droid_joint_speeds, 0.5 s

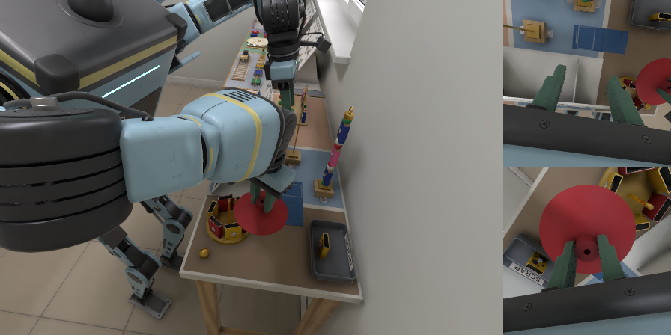R joints 135 14 -113 97 -75 70 6, 477 -26 162, 1 1 -100, -95 33 0, 27. L joints 151 42 -108 119 101 -82 81, 463 181 297, 23 4 -97, 14 -99 -1, 51. Torso joints 399. Base. Camera 571 -389 614, -24 69 -68, 93 37 5

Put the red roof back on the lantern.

[0.06, 0.00, 0.02, 0.34, -0.06, -0.06, 0.34, 1.00, 0.00, 0.00, 0.00, 0.00, 0.00, 0.00, 0.00, 0.53, 0.000, 0.000, 0.000, 0.000]
